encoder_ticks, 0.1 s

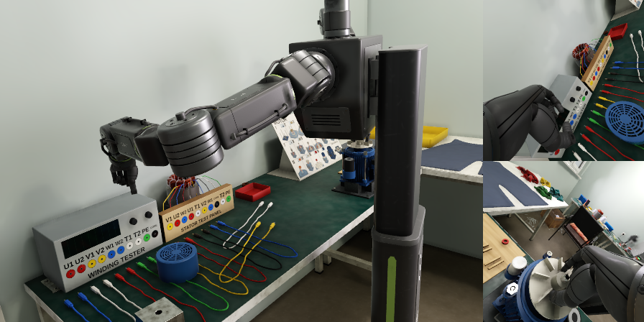R joints -37 129 -48 113 129 -40 171, 112 -531 206, -1 -2 -100, -99 12 1, 24, tips 13 14 104, 13 65 106, 6 36 61, -9 34 52, -18 33 48. L joints 45 73 -52 103 88 -51 -19, 503 321 267, 0 0 -100, -76 66 0, 10, tips 14 -23 90, 15 -56 92, 6 -36 63, -9 -34 55, -18 -33 50. Torso joints 816. Base. Camera -230 1015 627, 48 -83 -29, -88 -48 -8
1625,3521,1498,3337,3520,1598,3990,24,13,14,104,13,65,106,6,36,61,-9,34,52,-18,33,48,2555,2873,1457,3215,3049,1464,1830,10,14,-23,90,15,-56,92,6,-36,63,-9,-34,55,-18,-33,50,816,0,0,2048

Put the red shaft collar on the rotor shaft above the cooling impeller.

1636,3528,1489,3342,3523,1595,3983,24,13,15,104,13,65,106,6,37,61,-9,34,53,-18,33,49,2555,2873,1457,3215,3049,1464,1829,10,14,-23,90,15,-56,92,5,-36,62,-9,-34,55,-18,-33,50,816,0,0,2048
